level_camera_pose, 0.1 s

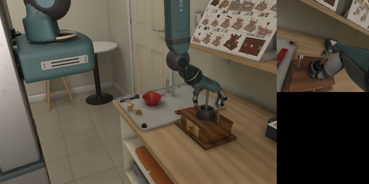R 244 396 775, 5 96 28, 99 -2 -11, 65, tips 15 7 124, 24 87 126, 6 87 126. Base. Camera 525, -2 40 92, 100 4 0
R561599444505596528599498489065t500500500i500500500m500500500 B500500500

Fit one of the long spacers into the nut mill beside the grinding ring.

R561586444505596528599498489058t501506500i500494500m500494500
